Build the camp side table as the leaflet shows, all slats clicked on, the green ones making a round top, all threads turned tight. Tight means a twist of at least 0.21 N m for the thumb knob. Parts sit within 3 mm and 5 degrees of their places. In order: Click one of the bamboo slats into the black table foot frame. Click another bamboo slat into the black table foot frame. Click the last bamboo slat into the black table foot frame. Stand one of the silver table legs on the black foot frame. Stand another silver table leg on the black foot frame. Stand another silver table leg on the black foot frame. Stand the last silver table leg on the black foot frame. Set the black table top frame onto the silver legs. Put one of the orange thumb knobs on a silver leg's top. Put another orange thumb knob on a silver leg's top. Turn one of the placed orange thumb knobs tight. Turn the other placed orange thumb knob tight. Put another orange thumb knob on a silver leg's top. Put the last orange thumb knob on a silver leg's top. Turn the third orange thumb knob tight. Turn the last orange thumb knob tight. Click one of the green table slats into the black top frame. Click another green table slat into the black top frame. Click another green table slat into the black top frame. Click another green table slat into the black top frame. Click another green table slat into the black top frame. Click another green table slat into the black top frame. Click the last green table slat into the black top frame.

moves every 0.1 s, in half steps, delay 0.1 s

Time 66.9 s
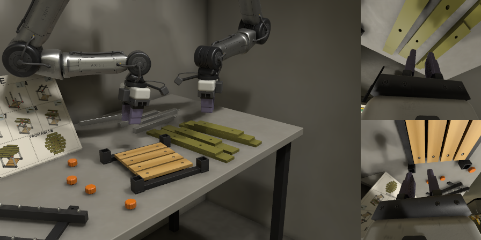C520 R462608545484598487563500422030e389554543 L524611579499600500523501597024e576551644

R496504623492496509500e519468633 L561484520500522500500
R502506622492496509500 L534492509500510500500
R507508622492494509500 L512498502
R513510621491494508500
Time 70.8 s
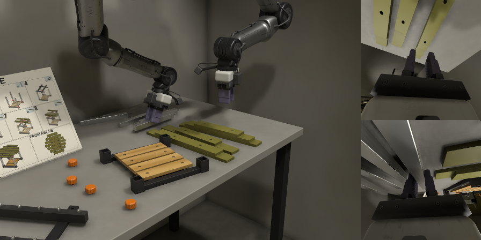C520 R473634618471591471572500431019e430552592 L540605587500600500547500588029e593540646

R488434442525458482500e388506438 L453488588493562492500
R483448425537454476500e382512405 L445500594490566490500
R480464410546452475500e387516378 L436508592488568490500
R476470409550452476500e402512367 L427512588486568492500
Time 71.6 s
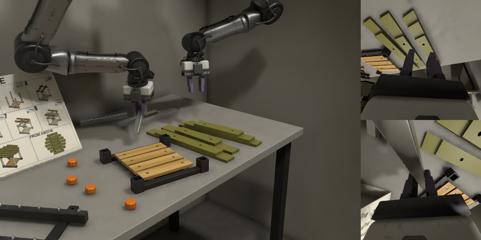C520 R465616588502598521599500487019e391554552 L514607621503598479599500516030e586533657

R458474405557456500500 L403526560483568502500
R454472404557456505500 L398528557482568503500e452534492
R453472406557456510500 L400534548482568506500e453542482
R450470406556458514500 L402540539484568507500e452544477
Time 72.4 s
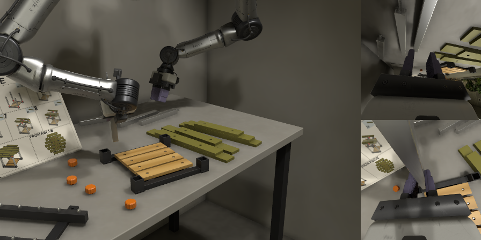C520 R447605553465558574590500543019e390547501 L479621639473591468575499434030e567548652

R474500459518486512500 L499522502
R487510482 L502508501502500501500
R498512496
R502510501
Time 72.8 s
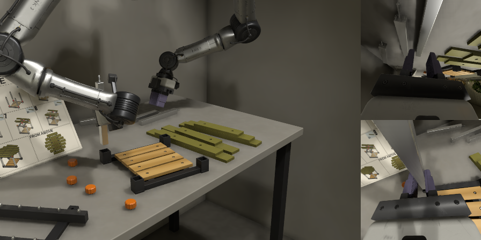C520 R441604543452542577585500553019e392546496 L477626639470591470571500430030e565550650

R500506500 L500500500
R498504499
hold
R500502500
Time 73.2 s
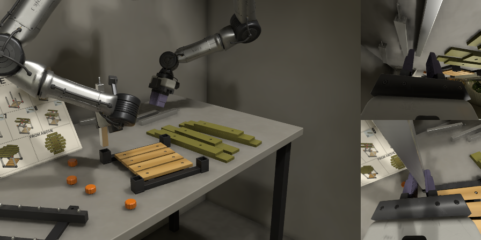C520 R441605543452542577585500553019e393546497 L477626640470591470571500430030e565550650

hold
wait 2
R502506501 L498514499
R502514501500498500500 L497530497
R500524500 L495548496
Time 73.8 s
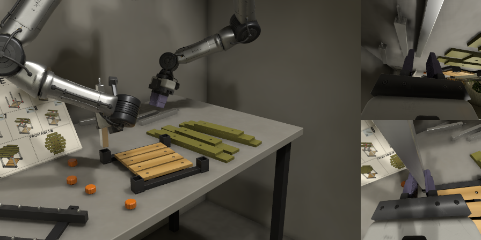C520 R441606543452542577585500553019e393547497 L477628639470591470571500430030e565550650

R501530498 L495554496
R501538498 L498546499
R500542500 L501530498
R502538501 L502514501
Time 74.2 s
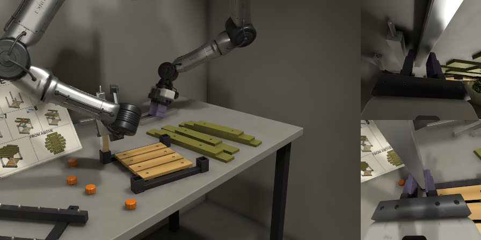C520 R441613543451542576584500554019e396549498 L476637639470591470571500430030e560553647

R500528500
R500514500
hold
hold
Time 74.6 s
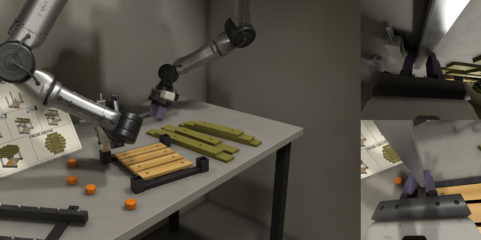C520 R441618543451543576584500554019e398551499 L476639639470591470571500430030e559554647

L500500500500500500480
hold
hold
hold
hold
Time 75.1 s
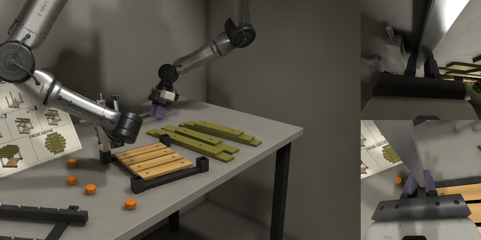C520 R441618543451543576584500554019e398551499 L476639639470591470571500430020e559554647

hold
hold
hold
R500500500500500500514
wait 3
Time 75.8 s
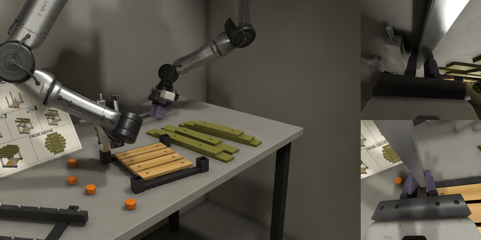C520 R441618543451543576584500554025e398551499 L476639639470591470571500430019e559554647

hold
hold
R506496492 L500492500
R515490478 L500476500500498500500
R527478457494500495500 L504456495501484498500e513486516
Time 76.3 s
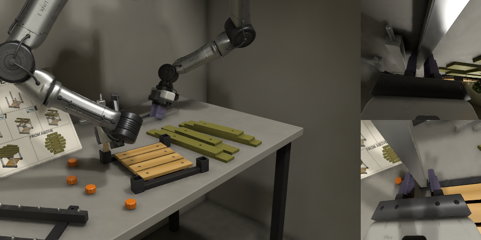C520 R442618543451542576584500554033e398551499 L476638639470591470571500430019e560554647

R537466435482500488500 L507440488501464498500e509476528
R534458422465500477497 L512436479505444497500e500470536
R520458424445500466500 L518444471515430491500e487470538
R501462439434498457500 L522458464526426490500e481478531
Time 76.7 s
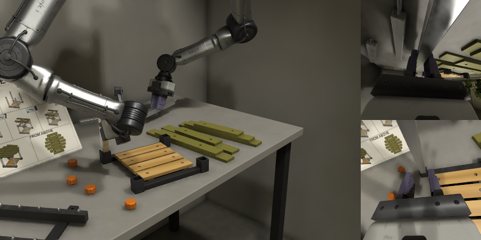C520 R448612531455556570584500554033e397547493 L478627637479592466585500447019e561549652

R484464456430496454500 L521466461533426491500e476484524
R473468473434486452500 L522472456538426495500e475488518
R466470488439472451500 L521474455540428499500e476492511
R462472500445458450500 L518476453542430503500e478498505
